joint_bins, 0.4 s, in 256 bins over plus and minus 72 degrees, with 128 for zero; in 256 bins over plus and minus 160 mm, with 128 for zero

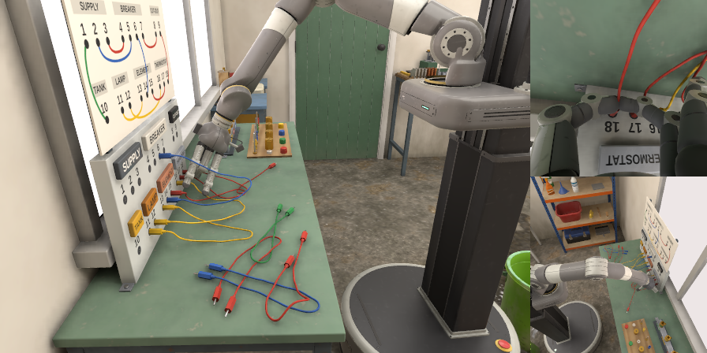R joints 31 61 26 90 -55 7 -71, 786 -89 42, 53 12 -84, -16 99 4, 0, tips 0 -11 155, 30 109 170, 0 8 158, -30 109 169. Torso joints 819. Camera 623 925 479, -5 -91 -41, -100 7 -4

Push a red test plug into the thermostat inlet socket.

127 122 123 137 130 121 133 49 128 112 133 128 134 123 128 150 136 128 136 122 128
